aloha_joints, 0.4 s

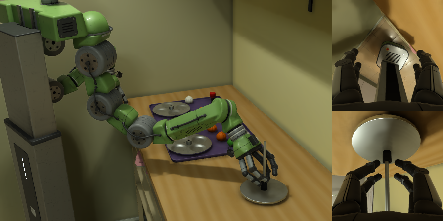R joints 57 4 38 74 134 92 87, 340 -739 910, 7 -68 -73, 99 10 0, 31, tips 18 -24 147, 18 24 147, -18 23 146, -18 -23 146. L joints -1 -60 91 85 111 158 -140, 344 192 902, 0 0 -100, 31 -95 0, 126, tips 18 74 147, 18 -74 147, -18 -74 147, -18 74 147. Torso joints 673. Base. Camera -632 -1531 1663, 55 74 -38, 78 -62 -6
[-0.016, -1.040, 1.594, 1.476, 1.942, 2.757, -2.444, 1.00, 0.018, 0.074, 0.147, 0.018, -0.074, 0.147, -0.018, -0.074, 0.147, -0.018, 0.074, 0.147, 0.996, 0.072, 0.665, 1.294, 2.344, 1.609, 1.523, 0.25, 0.018, -0.024, 0.147, 0.018, 0.024, 0.147, -0.018, 0.023, 0.146, -0.018, -0.023, 0.146, 0.673, 0.000, 0.000, 0.000]

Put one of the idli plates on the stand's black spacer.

[-0.017, -1.039, 1.594, 1.475, 1.942, 2.757, -2.443, 1.00, 0.018, 0.074, 0.147, 0.018, -0.074, 0.147, -0.018, -0.074, 0.147, -0.018, 0.074, 0.147, 0.899, -0.105, 0.807, 1.471, 2.193, 1.828, 1.458, 0.26, 0.018, -0.025, 0.146, 0.018, 0.025, 0.146, -0.018, 0.025, 0.146, -0.018, -0.025, 0.146, 0.673, 0.000, 0.000, 0.000]
